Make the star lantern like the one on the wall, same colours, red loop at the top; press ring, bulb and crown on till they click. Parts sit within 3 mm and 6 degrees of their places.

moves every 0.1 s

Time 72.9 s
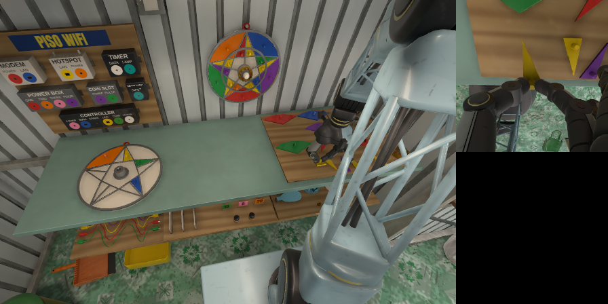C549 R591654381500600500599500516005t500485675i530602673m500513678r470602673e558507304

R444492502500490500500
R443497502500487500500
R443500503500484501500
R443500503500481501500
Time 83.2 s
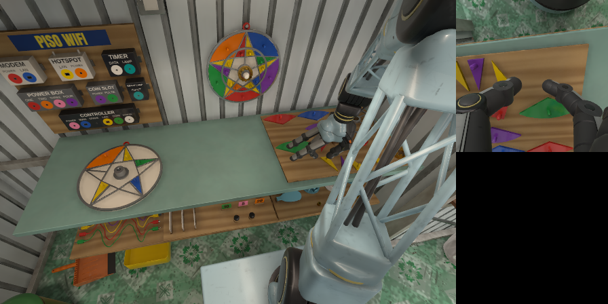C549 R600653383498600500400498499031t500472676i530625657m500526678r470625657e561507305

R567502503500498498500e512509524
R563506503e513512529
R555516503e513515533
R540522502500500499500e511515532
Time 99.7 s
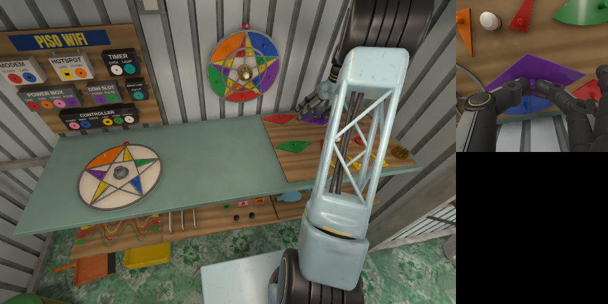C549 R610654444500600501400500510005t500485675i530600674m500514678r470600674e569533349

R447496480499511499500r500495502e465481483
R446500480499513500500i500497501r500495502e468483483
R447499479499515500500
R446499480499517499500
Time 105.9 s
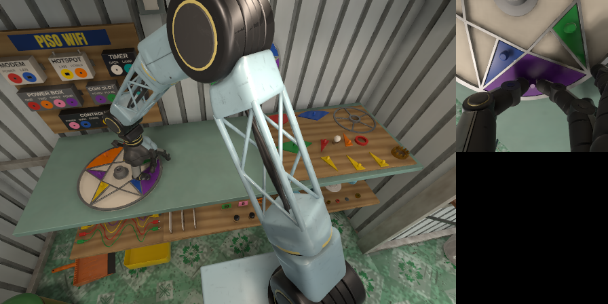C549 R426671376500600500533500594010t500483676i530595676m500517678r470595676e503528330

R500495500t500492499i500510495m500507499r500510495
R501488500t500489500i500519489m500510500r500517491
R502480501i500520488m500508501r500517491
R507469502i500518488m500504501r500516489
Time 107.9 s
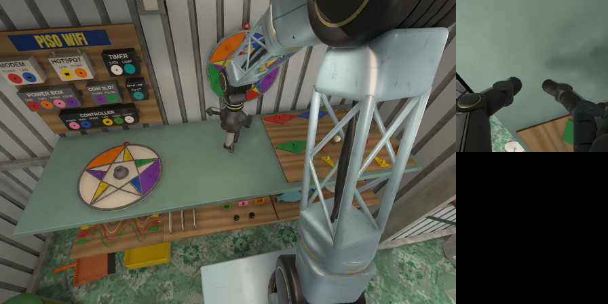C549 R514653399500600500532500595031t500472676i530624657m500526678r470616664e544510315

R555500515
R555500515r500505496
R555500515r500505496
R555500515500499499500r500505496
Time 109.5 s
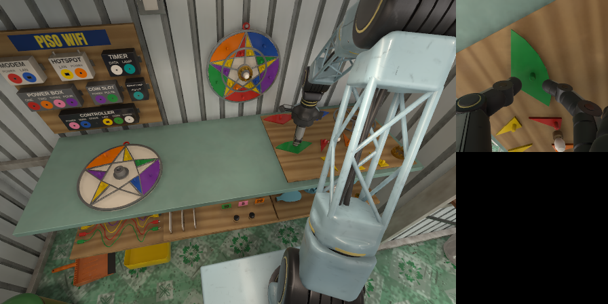C549 R581663417500600500531500595031t500472676i530625657m500526678r470625657e565519331

hold
Rt500502500m500498500
R500505500t500505500m500495500
R500511501m500495500
R500514501t500505500m500495500
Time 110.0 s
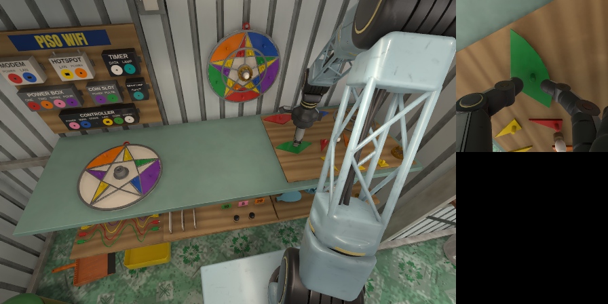C549 R581666417500600500531500595024t500475676i530625657m500523678r470625657e566520332

R500513500t500505500m500495500
R500509500t500505500m500495500
R500506500t500505500m500495500
R500503500t500505500m500494500
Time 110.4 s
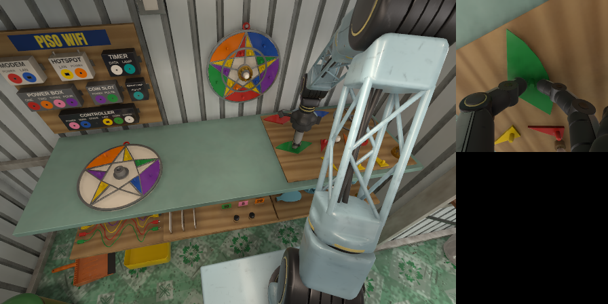C549 R581670417500600500531500595013t500481676i530625657m500517678r470625657e566521335

Rt500505500m500494500
Rt500501500m500498500
Rt500505498i500498502m500491496r500498502
Rt500511495i500494505m500483492r500493506
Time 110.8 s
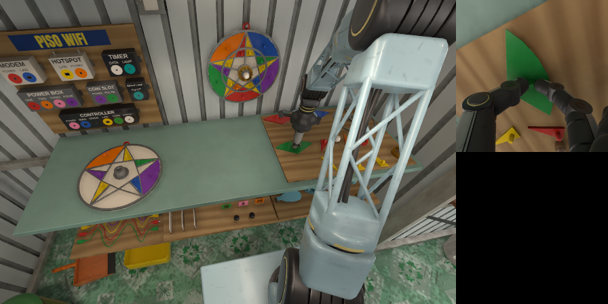C549 R581670417500600500531500595007t500483676i530624658m500514678r470624658e566521335

Rt500515493i500493506m500477488
Ri500492506m500478489r500492506
Rt500515494i500492506m500477490r500492506
R500498500i500492506r500492506
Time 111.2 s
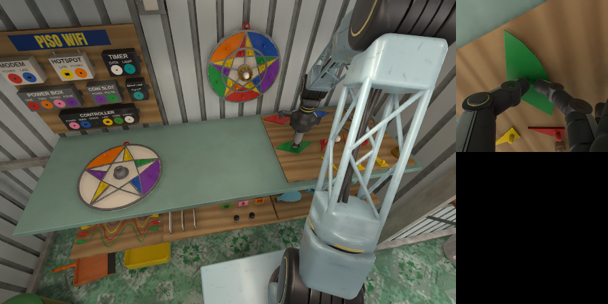C549 R581670417500600500531500595006t500484675i530614666m500513678r470614666e566522335

R500490500i500492505r500492505
R499480500i500492505m500477489r500492505
R493468498i500492505r500492505
R484461496500499500500i500492505r500492505
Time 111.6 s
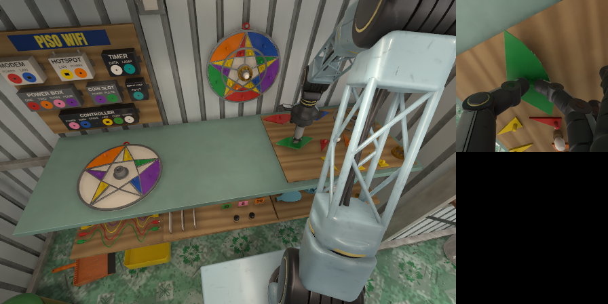C549 R579660417500600500531500595006t500484675i530604672m500513678r470604672e564518330

R468467492500497500500i500493504r500492504
R453480489500495500500
R446492487499492500500
R445497485499490501500i500498501r500496501
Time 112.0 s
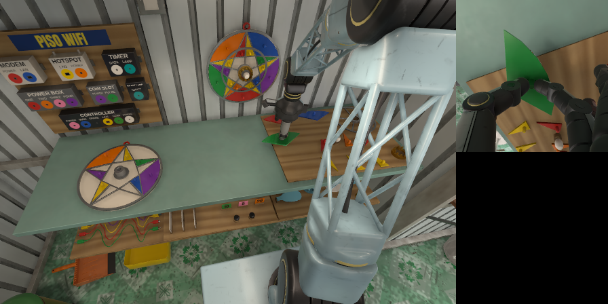C549 R560653412500600500522500597005t500484675i530599675m500513678r470597675e557513321

R445499486499488501500
R445499486500486501500
R444500486500484501500
R445500486499483501500
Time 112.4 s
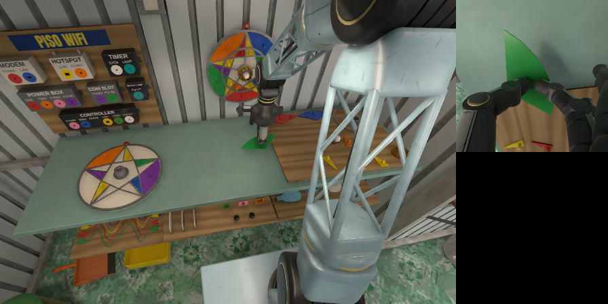C549 R535653406500600500500500600005t500484675i530598675m500513678r470594676e551511317

R445500486499483501500
R445500486500483502500
R445500486500483502500
R445500487500483501500
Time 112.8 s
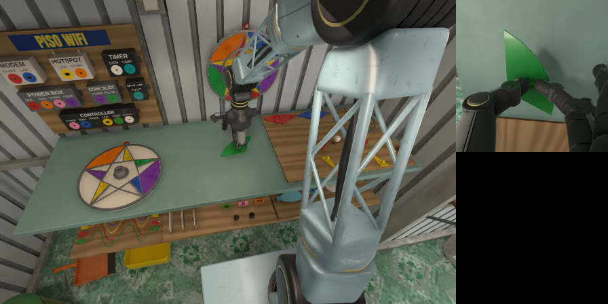C549 R511653400499600499475500597005t500484675i530598675m500513678r470594676e545511316

R445500487500483501500
R445499486500483502500
R445499486499483502500e490504508
R445500486499483501500e489505510
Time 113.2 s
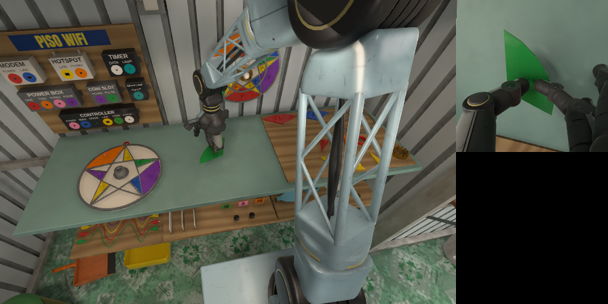C549 R487653394498600498451500587005t500484675i530598675m500513678r470594676e539512318

R445500487500483501500
R445500486500483502500
R445499486500483502500
R445500486500483502500
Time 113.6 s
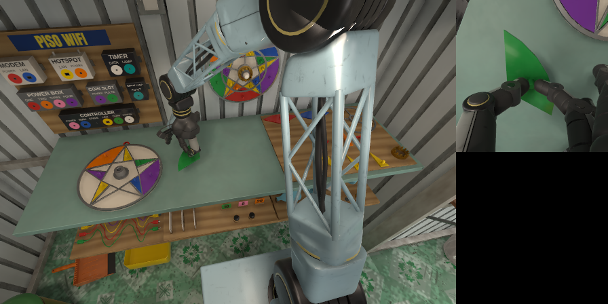C549 R463653388497600498430499572005t500484675i530598675m500513678r470594676e532515323

R444499486501483502500
R446500487500483502500
R445500486500482502500
R445500487501483502500
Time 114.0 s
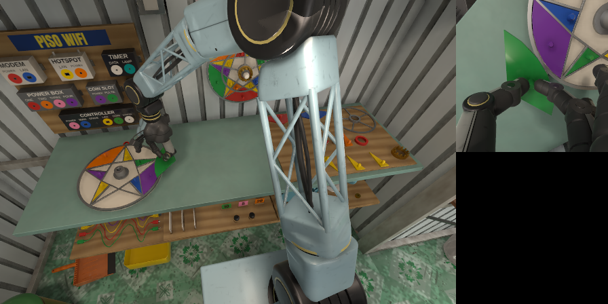C549 R439653382496600497414498551005t500484675i530598675m500513678r470594676e523520328

R445500486501483502500
R445499486501483502500
R445500486500483501500
R445500486500483501500
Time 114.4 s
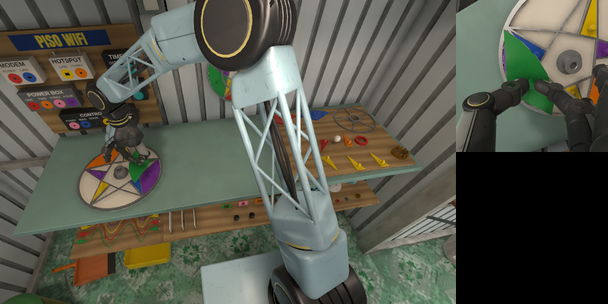C549 R415653376495600496404497527005t500484675i530598675m500513678r470594676e512526334

R445500487501484502500e472521514
R445499486501485502500
R446499486501488502500
R445501486500490502500
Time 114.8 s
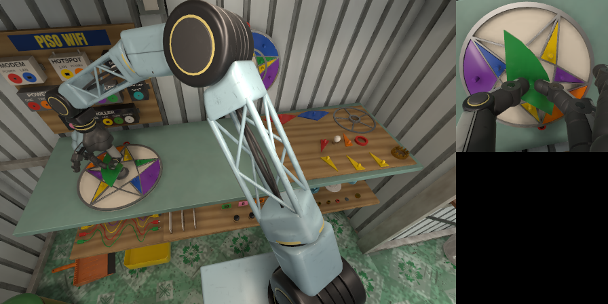C549 R392653370494600496400495507005t500484675i530598675m500513678r470594676e498536339

R445502486500492501500
R447506487501494501500e464531507
R454516488e472537516
R465526492e479541522
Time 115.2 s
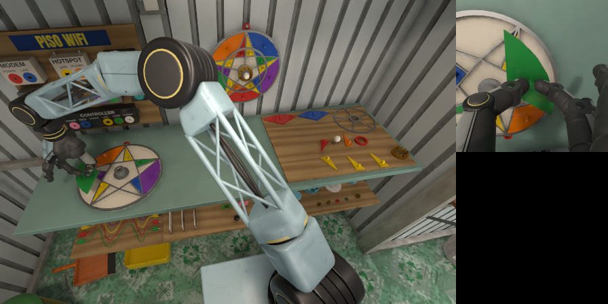C549 R370658365495600496400494499005t500484675i530598675m500513678r470594676e483550343

R480528496500500501500e487530517
R493523499
R501511500
R502504500
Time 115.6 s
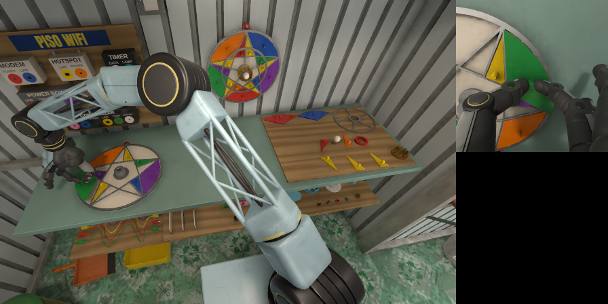C549 R367666364494600496400494499005t500484675i530598675m500513678r470594676e479559347

hold
hold
hold
hold
Re503504505
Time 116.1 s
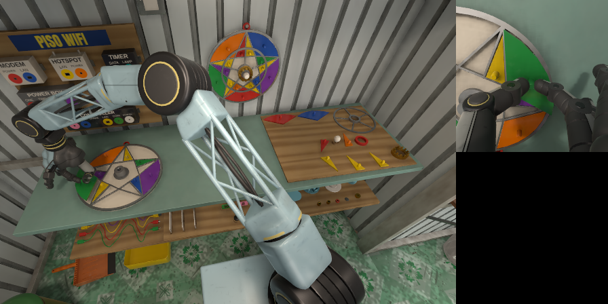C549 R367666364494600496400494499005t500484675i530598675m500513678r470594676e479559348

Re504507509
Re505508511
Re505508511
R501504500500500501500
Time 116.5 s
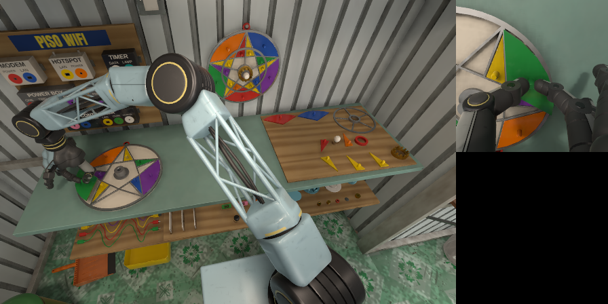C549 R367666364494600496400494499005t500484675i530598675m500513678r470594676e481562352

R502507499500501502500
R502507498500501502500
R501506500
R500505500
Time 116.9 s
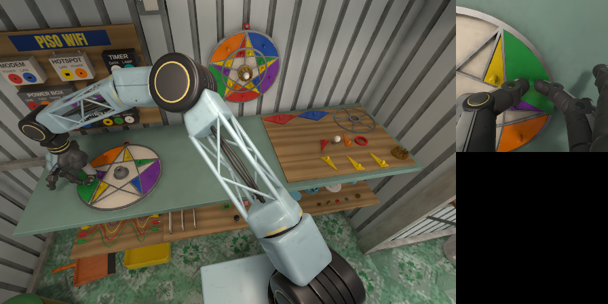C549 R367669364492600496400492500005t500484675i530598675m500513678r470594676e482562353

R501503500
R501501500
R502501501
R501502500501500498500
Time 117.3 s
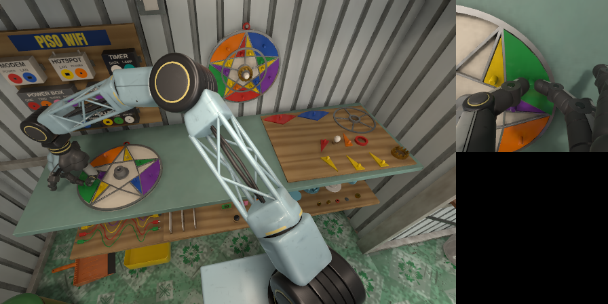C549 R368670364492600496400492500005t500484675i530598675m500513678r470594676e482563353

R500502499502500496500
R498503499503500495500
R498503500503500495500
R499502499502500497500
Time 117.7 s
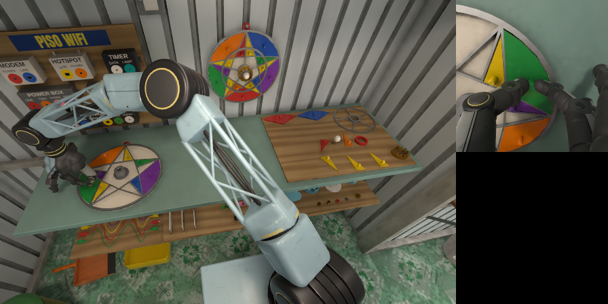C549 R367671364499600500400499500005t500484675i530598675m500513678r470594676e477564350

hold
hold
hold
R500500500t500512495i500499500m500482492
R500501500t500505498m500493497
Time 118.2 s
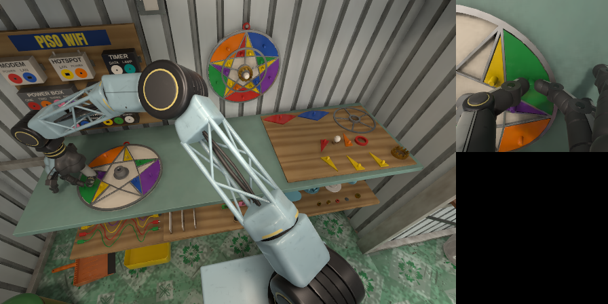C549 R367672364499600500400499500006t500484675i530597676m500513678r470594676e476564350

R500500500t500499500i500501500m500500501
Ri500501500m500501500
R500499500t500499500
R500498500t500499500m500500499
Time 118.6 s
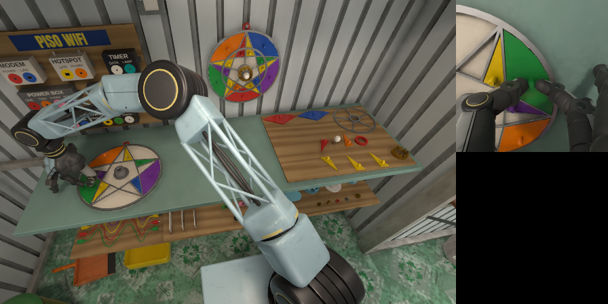C549 R367672364499600500400499500010t500482676i530598675m500515679r470594676e476564350

R500497500t500497500i500503498m500503499r500504498
R500495500t500493500i500510494m500507499r500511495
R501489500t500490500i500515491m500510500r500520489
R502479500i500516490r500517490
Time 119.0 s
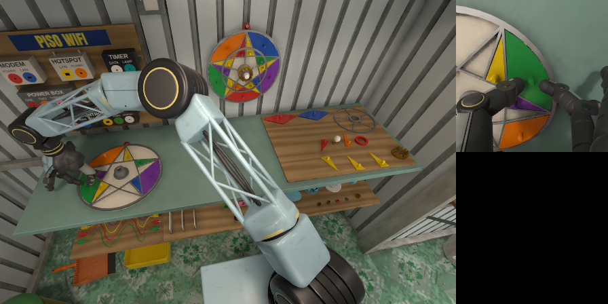C549 R367668364499600500400499500024t500475676i530610669m500523678r470608669e477563349

R509466501t500495500i500515489r500515490e513484498
R520459503i500510492m500502500r500511492e523476499
R540467506500501499500r500509493e537467501
R557480507500502499500i500505496r500506495e549463502
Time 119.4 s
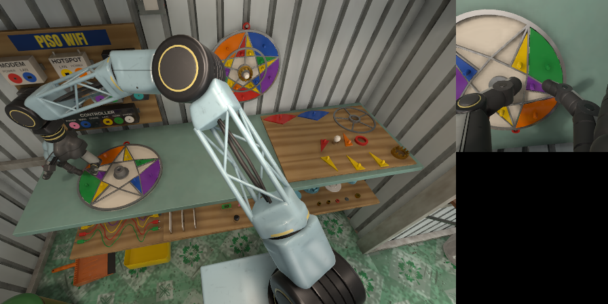C549 R379654366499600501400499501030t500472676i530619662m500526678r470622659e487553349

R566492509500503500500e554464502
R568497509499504500500i500505496e554467499
R568500509499505499500e551470496
R568500509499506499500e549472493
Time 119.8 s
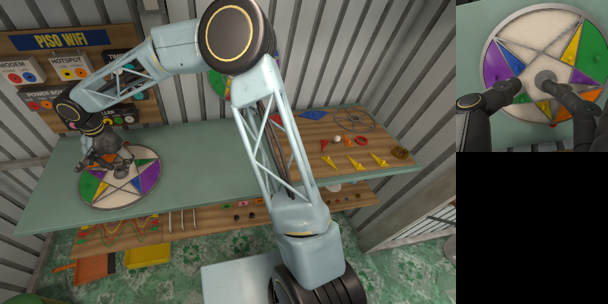C549 R408653369498600501400498507031t500472676i530623659m500526678r470624657e510538348

R568500509499506499500i500502498e548474490
R568500509499506499500
R567500509499507499500
R567500509499507499500
